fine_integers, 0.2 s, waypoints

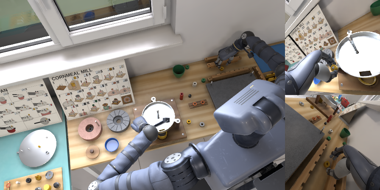R 544 -411 48, 0 0 -100, 26 97 0, 36, tips 15 22 124, 24 73 125, 7 72 125, -10 40 66, -22 39 59. L 395 223 121, 0 0 -100, -100 -9 0, 17, tips 16 -31 123, 24 -62 125, 6 -63 125, -10 -40 64, -21 -39 58. Base. Camera -47 341 1307, 46 -15 -88, -46 -88 -9
54389,-41074,4767,-4043,-31144,-51,3560,1515,2168,12412,2389,7253,12530,671,7201,12548,-959,4037,6592,-2165,3918,5934,39514,22306,12064,-23129,21231,-54,1656,1589,-3116,12343,2381,-6244,12501,633,-6300,12486,-995,-4017,6392,-2126,-3940,5781,0,0,0

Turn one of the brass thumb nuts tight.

54373,-41051,4762,-4043,-31145,-51,3594,1527,2145,12413,2379,7275,12560,669,7219,12553,-960,4039,6605,-2151,3918,5938,39512,22398,12053,-20786,23536,-55,59,2045,-6868,10468,2081,-4144,11601,553,-4333,11498,-995,-4017,6092,-2011,-3937,5586,10,1,3
